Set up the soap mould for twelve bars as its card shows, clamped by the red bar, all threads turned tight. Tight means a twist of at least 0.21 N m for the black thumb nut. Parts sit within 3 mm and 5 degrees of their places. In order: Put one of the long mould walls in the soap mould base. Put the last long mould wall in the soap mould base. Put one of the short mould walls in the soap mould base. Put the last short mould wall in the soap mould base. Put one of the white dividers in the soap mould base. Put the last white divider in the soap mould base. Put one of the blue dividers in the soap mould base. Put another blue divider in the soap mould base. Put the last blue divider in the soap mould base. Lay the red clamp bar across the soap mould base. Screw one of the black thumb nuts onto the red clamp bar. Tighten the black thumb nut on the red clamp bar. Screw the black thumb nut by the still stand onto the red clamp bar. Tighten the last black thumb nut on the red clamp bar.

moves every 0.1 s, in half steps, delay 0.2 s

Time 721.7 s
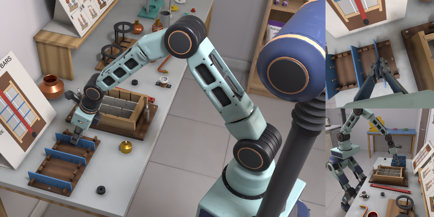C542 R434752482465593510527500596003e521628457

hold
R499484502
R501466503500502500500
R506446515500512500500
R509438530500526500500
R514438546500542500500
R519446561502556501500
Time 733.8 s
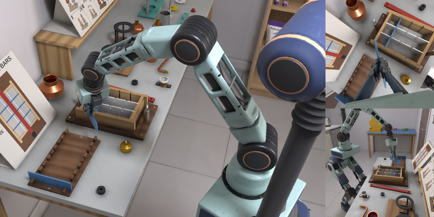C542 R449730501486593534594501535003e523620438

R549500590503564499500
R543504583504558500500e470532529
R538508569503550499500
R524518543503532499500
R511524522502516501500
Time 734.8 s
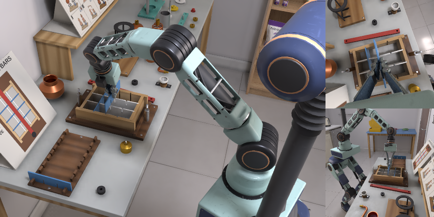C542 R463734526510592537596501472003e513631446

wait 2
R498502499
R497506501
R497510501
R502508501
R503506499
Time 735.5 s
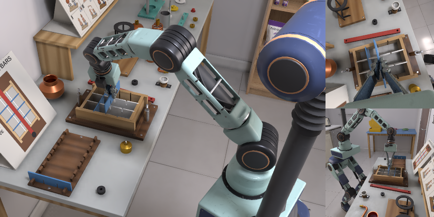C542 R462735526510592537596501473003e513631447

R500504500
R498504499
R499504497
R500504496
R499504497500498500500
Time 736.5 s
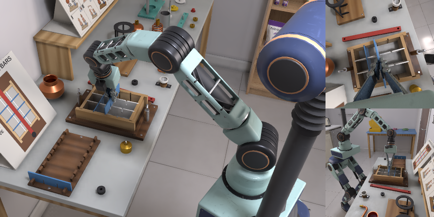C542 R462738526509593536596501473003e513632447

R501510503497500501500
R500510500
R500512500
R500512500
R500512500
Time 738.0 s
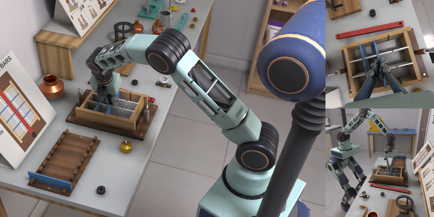C542 R462747526508594534596501473003e510636450

R501504498
hold
hold
hold
R500500500500500500500
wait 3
R500500500500500500511
hold
hold
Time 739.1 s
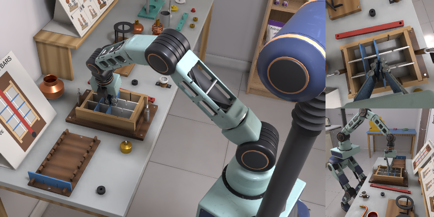C542 R462747526508594534596502473003e510636450

hold
hold
hold
R500486500
R499470497498498499500
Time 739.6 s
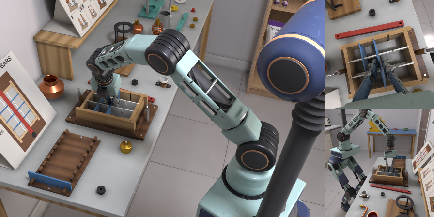C542 R462747526508594534596502473017e510636450

R493452485498492499500
R485444469500484500496
R472458439500470500500
R461478417500458500500
R456490405501452498500
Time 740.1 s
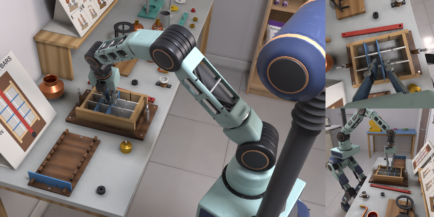C542 R460736521505594535598502482013e515628445

R455494403501452498500
R453496402500452500500
R453498403498450499500
R455502403498450499500
R455504403500452500500
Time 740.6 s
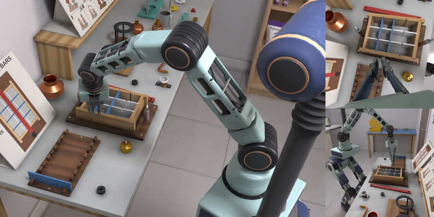C542 R448734495490593534596501527013e521621435

R455506403500452500500
R453506402500450500500
R455510403498450499500
R455512403497450501500
R454514404499452502500
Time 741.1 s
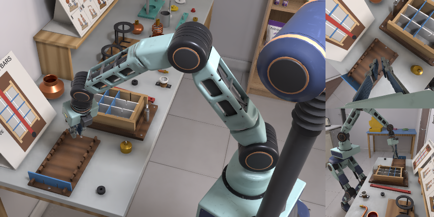C542 R435735468476593527574500567013e522620431

R456514405499452502500
R460514410500456500500
R468512425500462500500
R473512444497472501500
R484510466497482501500
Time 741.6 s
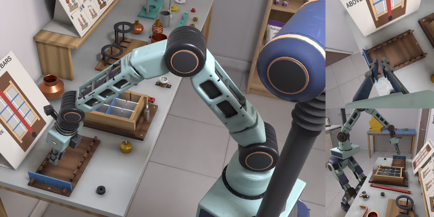C542 R424739443467593514539499592013e518623430

R493506487
R497502496
R500500500
R500500500500500500500
hold
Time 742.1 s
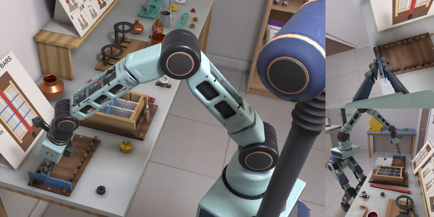C542 R421741437465593510528500596013e516624431

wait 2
R503512499
R503526499
R501536498
R501540498500498500500
R501538498
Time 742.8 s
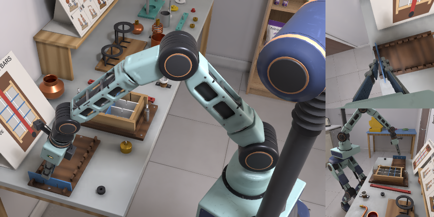C542 R421745436465593510528500596013e515626430

R500528500
R500516500
hold
hold
R500500500500500500487
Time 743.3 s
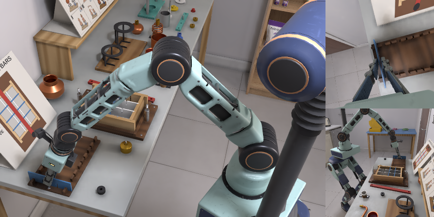C542 R421752436465593509527500596013e512629430

hold
hold
hold
hold
hold
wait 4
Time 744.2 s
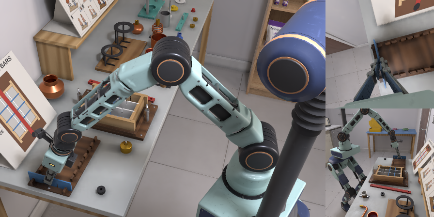C542 R421752436465593509527500596003e512629430

R500482500
R503464504500502500500
R512448520500510500500
R524444543500522500500
R540452565500534500500
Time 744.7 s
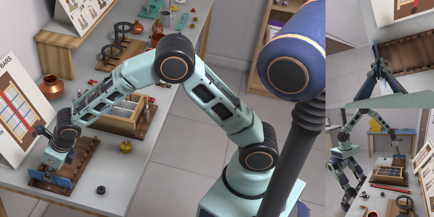C542 R422745438466593511530500595003e515625430

R551466585502544501500
R557476592502548501500
R557478592500550500500
R556480594501550498500
R556482594503548499500
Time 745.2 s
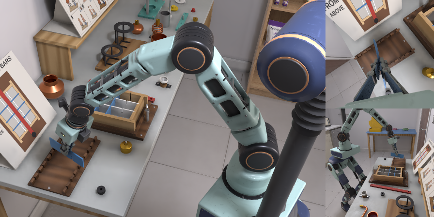C542 R436736460471593523565501576003e525618429

R557482595503550499500
R557484595502550501500
R556488594502548501500
R559492596501550498500
R559494596501550498500e492508523
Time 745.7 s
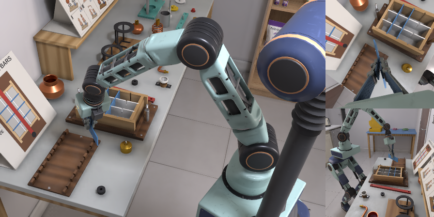C542 R451731486484593534592501540003e527616431

R557496595503550499500e488510526
R557498592503550499500
R558500593503550499500
R553504586502544501500
R545506572502538501500
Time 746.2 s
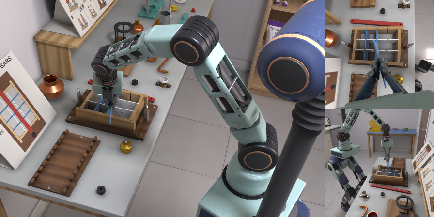C542 R467730512502593538600501493003e524620438

R530514549503526499500
R514522524503512499500
R505518507
hold
hold
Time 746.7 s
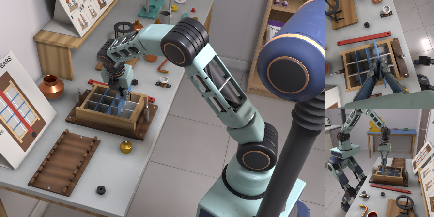C542 R474734523510592537596501473003e519624443

hold
R500500500
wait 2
R500502500
R499506502
R499508502
R501506498
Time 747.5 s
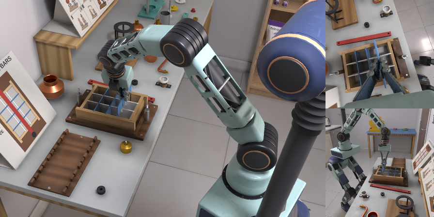C542 R474735523510592538596501473003e519624443

R501506498
R500504500
R498506499
R500506496500502500500
hold
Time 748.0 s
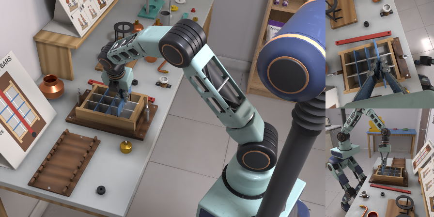C542 R474736523510592537596501473003e518625443

R498504499500498500500
hold
R500504500497500501500
R502504501495502502500
R503506504495500502500
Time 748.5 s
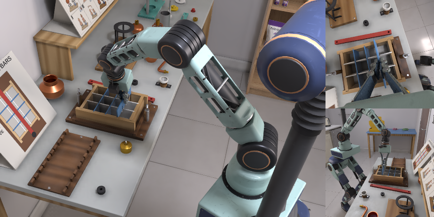C542 R474738522509593537596501473003e518625443

R501508503495500502500
R499510502
R500512500
R500512500
R500512500
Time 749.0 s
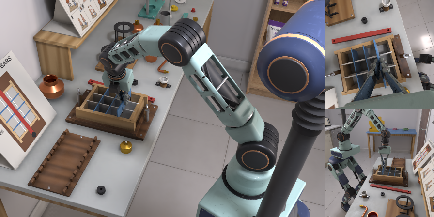C542 R474740523509594533596501473003e518626446

R500512500
R502512501
R502510501
R500510500
R500510500
